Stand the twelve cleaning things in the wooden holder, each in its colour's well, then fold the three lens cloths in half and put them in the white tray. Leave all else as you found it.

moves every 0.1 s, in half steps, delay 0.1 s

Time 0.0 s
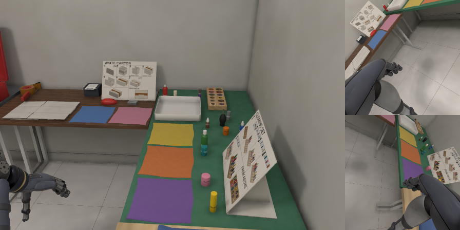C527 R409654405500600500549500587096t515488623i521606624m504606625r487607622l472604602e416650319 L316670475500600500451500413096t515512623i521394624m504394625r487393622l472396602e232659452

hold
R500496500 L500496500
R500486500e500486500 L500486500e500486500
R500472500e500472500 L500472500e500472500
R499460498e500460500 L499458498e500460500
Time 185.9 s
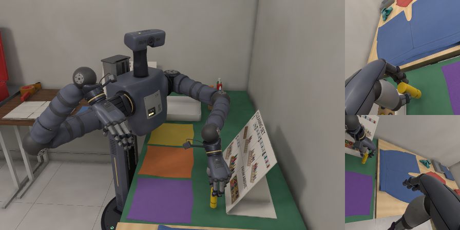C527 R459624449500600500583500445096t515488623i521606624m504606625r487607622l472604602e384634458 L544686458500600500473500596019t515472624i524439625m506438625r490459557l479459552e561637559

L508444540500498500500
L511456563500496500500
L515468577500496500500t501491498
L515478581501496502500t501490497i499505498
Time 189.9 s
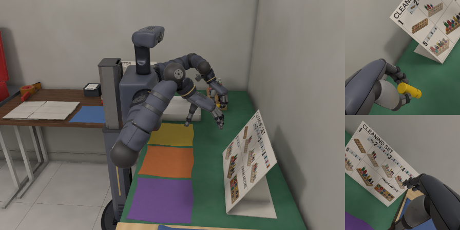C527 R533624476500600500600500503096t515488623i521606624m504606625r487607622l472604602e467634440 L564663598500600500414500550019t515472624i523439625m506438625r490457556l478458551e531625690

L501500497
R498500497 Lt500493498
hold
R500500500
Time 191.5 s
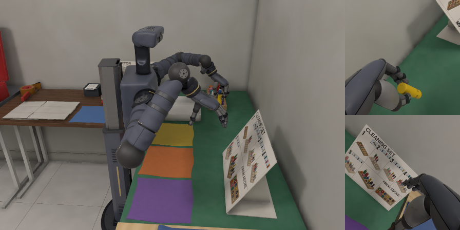C527 R536624478500600500600500506096t515488623i521606624m504606625r487607622l472604602e470634440 L571660626500600500405500532019t515472624i523439625m506438625r490457556l478458551e514627704

L529488598502480499500
L529488598500480500500
L528492599500480500500
L526492600502480499500
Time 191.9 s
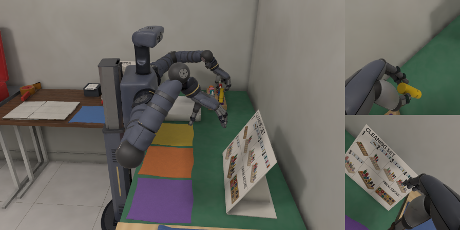C527 R536624478500600500600500506096t515488623i521606624m504606625r487607622l472604602e470634440 L578658648500600499401500517019t515472624i523439625m506438625r490457556l478458551e502627711

L526492600502480499500
L523492600500480500500
L520494599500480500500
L517496602502480499500
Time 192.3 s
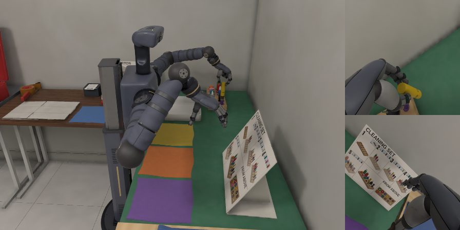C527 R536624478500600500600500506096t515488623i521606624m504606625r487607622l472604602e470634440 L583656669500600499400500502019t514472624i523439625m506438625r490457556l478458551e494628714

L515496603502478499500
L515496603500478500500
L513498602500478500500e485496503
L512500600501478502500e489494502
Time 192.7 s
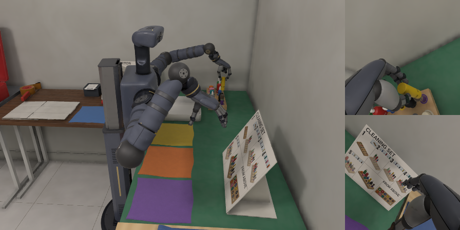C527 R536624478500600500600500506096t515488623i521606624m504606625r487607622l472604602e470634440 L586655692500600499401500486019t514472624i523439625m506438625r490457556l478458551e489629715

L511500603502478499500t501491498i500505498m499505498
L511502603502478499500t502490498i500506498
L509510597502478499500t501491498i499505498
L508538577500484500500t501490498
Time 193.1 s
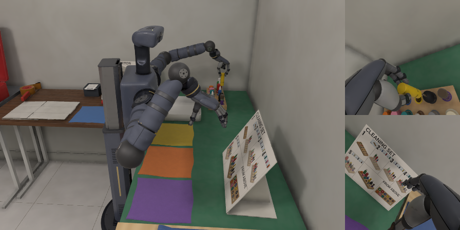C527 R536624478500600500600500506096t515488623i521606624m504606625r487607622l472604602e470634440 L588656714500600500404500470018t515472624i524440625m506439625r490457556l478458551e487629715

L506568552500490500500t501489498
L502580525i499505499
L500576507502498499500t501491498m500504498
L499566498t501493499i500504499m500503499
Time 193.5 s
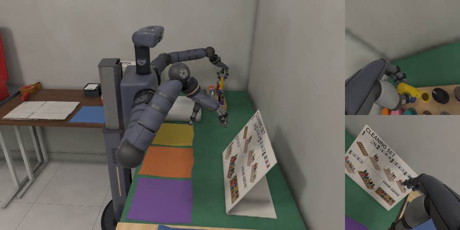C527 R536624478500600500600500506096t515488623i521606624m504606625r487607622l472604602e470634440 L589670723500600500407500464018t515472624i524439625m505438625r490457556l478458551e486631716

L499554498
L500538500
L500526500t501492498
L500514500
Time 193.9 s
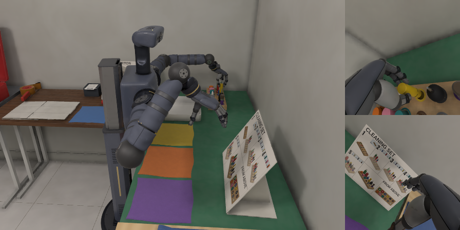C527 R536624478500600500600500506096t515488623i521606624m504606625r487607622l472604602e470634440 L589680723500600500407500464018t515472625i524440625m505438625r490457556l478458551e485634716

hold
hold
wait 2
L497504499
L497510499
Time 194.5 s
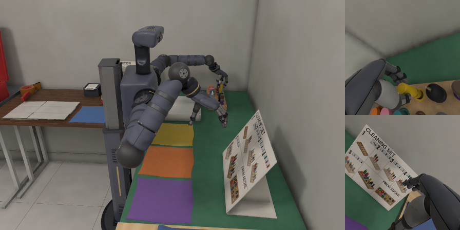C527 R536624478500600500600500506096t515488623i521606624m504606625r487607622l472604602e470634440 L589682723500600500407500464018t515472625i524440625m505438625r490457556l478458551e485634716

L497514499
L500514500
L500514500
L500514500
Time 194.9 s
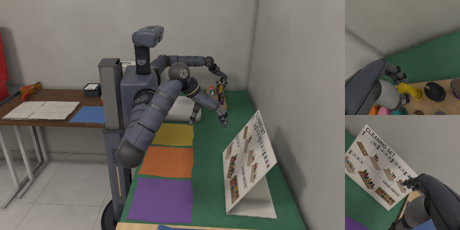C527 R536624478500600500600500506096t515488623i521606624m504606625r487607622l472604602e470634440 L588684723500600500407500464018t515472625i524440625m505438625r490457556l478458551e485634716

L500514500
L500512500
L500512500
L500512500
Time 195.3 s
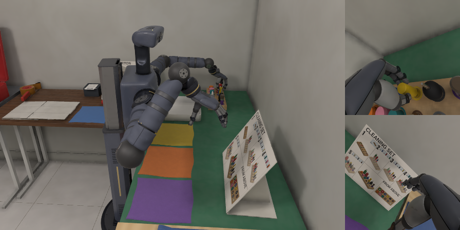C527 R536624478500600500600500506096t515488623i521606624m504606625r487607622l472604602e470634440 L588687723500600500407500464018t515472625i524440625m505438625r490457556l478458551e485635716

L500508500
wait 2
Lt500496499i499502499m500502499
Lt500499500i500501500m500501500
Lt500501500i500498500m500498500
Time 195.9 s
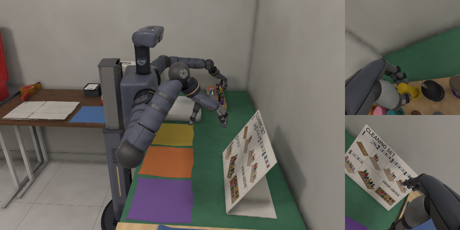C527 R536624478500600500600500506096t515488623i521606624m504606625r487607622l472604602e470634440 L588689723500600500407500464018t515472625i524440625m505438625r490457556l478458551e485635716

Lt500503500i500497500m500497500
Lt500504500i500496500m500496500
Lt500507500i500490500m500492500r500501502l500501501
Lt500510500i500486500m500487500r500502505l500501503
Lt500507500r500501504l500501503
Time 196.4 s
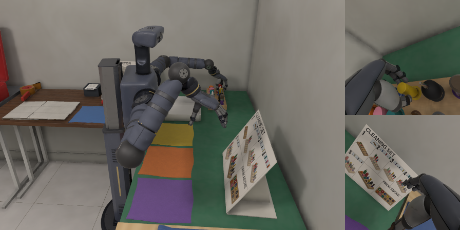C527 R536624478500600500600500506096t515488623i521606624m504606625r487607622l472604602e470634440 L588689723500600500407500464029t515477625i524434625m505433625r490457556l478459551e485635716

Lm501494500r500503504l501502506
Lr500502504l500500503
Ll500500503
Lr500500502l500500502
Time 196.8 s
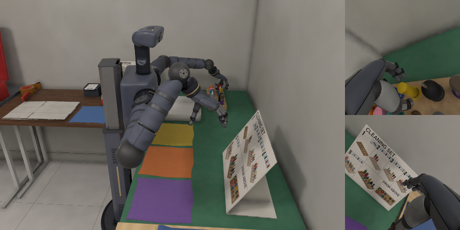C527 R536624478500600500600500506096t515488623i521606624m504606625r487607622l472604602e470634440 L588689723500600500407500464047t514484625i524423625m506423625r490460562l478461557e485635716

Lr500500502
hold
L500496500r500500502l501500501
L500488500
L500474500
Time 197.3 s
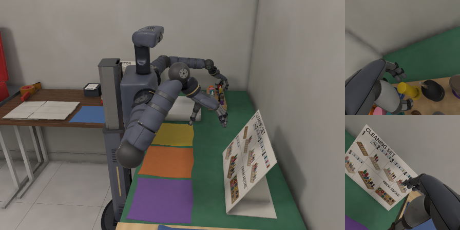C527 R536624478500600500600500506096t515488623i521606624m504606625r487607622l472604602e470634440 L588688723500600500407500464047t514484625i524423625m506423625r490460565l479461559e485635716

L499462498
L499450498e499486503
L500438500e501484502
L485438503e489488502
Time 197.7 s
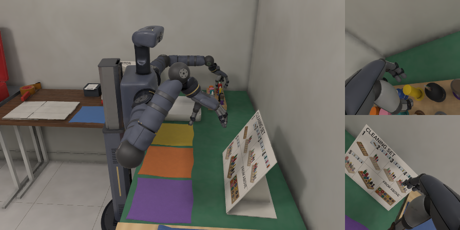C527 R536624478500600500600500506096t515488623i521606624m504606625r487607622l472604602e470634440 L588681723500600500407500464047t514484625i524423625m506423625r490460566l479460559e485634716

L459446503500498500500e466490506
L436460504
L421476507500496500500
L415488506
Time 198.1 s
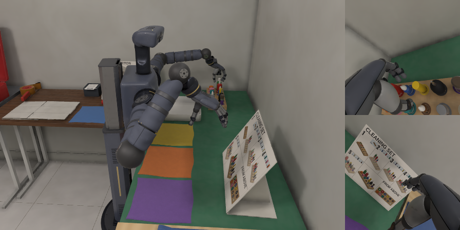C527 R536624478500600500600500506096t515488623i521606624m504606625r487607622l472604602e470634440 L581669724501600500407501463047t514484625i524423625m506423625r490460566l479460559e478631717

L420492506498496501500
L428492504
L438494505498498501500
L450494504e457504497
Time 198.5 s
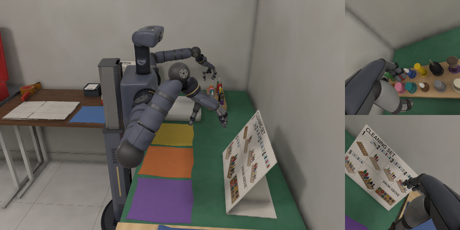C527 R536624478500600500600500506096t515488623i521606624m504606625r487607622l472604602e470634440 L565667725501600500408501461047t514484625i524423625m506423625r490460566l479460559e461631717

L463496503501498502500e469506497
L477498501e479504497
hold
L497500499
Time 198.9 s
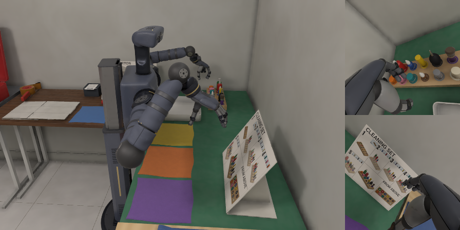C527 R536624478500600500600500506096t515488623i521606624m504606625r487607622l472604602e470634440 L555666725500600501409500459047t514484625i524423625m506423625r490460566l479460559e453631716

hold
hold
B497500500
B488500500
B475500500
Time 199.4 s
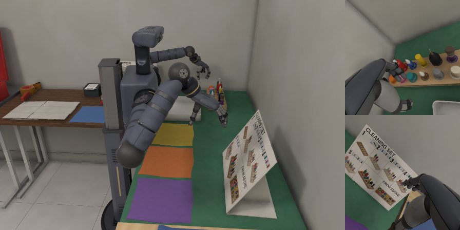C527 R536624478500600500600500506096t515488623i521606624m504606625r487607622l472604602e470634440 L555666725500600500409500459047t514484625i524423625m506423625r490460566l479460559e453631716

L493496500499500498500 B463500500
B452500500
B444500500
B438500500
